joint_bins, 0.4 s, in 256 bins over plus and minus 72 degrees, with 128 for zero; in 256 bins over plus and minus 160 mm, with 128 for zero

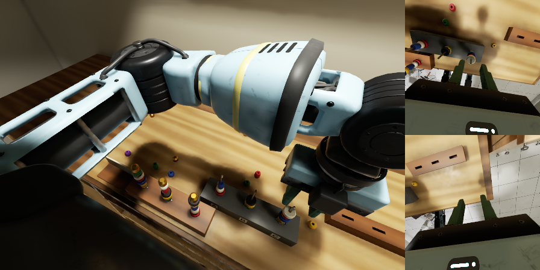R joints 128 81 -84 130 101 -100 51, 368 -363 963, 0 0 -100, -2 -100 0, 36. L joints 122 2 -83 100 94 -97 97, 391 -71 946, 0 0 -100, -3 -100 0, 36. Torso joints 367. Base. Camera 199 35 1267, 61 30 -74, 45 -90 0

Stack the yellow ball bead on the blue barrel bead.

128 128 128 128 128 128 128 84 129 117 127 111 127 129 98 83 128 128 128 128
